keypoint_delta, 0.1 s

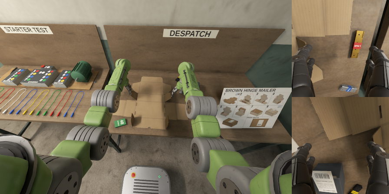R 279 676 527, 14 99 -5, -91 15 39, 126, tips 18 -74 147, 18 70 148, -18 74 147, -18 -74 147. L -195 673 578, -21 98 1, -98 -21 5, 126, tips 18 74 147, 18 -73 147, -18 -73 147, -18 74 147. Base. Camera 1560, 0 79 61, 100 0 0

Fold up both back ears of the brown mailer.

R479495502501500498501501498t500500500i500521490r500500500 L520495499500499498500499498i500491496m500493497r500500500 B500500500
